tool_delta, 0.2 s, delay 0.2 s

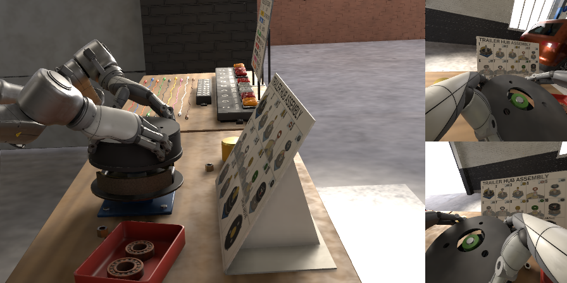R -188 334 1046, 0 75 66, 100 3 -2, 104, tips 7 -25 126, 16 133 123, 2 127 127, -12 119 128. L -189 331 1168, 1 75 -66, -100 -2 -4, 104, tips 7 25 126, 16 -134 122, 2 -128 127, -12 -120 128. Base. Camera 487, -1 30 95, 100 4 0

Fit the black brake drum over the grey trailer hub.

R509495512499501500500t500508503i509486508m504494501r501499500 L506503513501501500500t500491503i509514507m505506502r501501500 B500500500
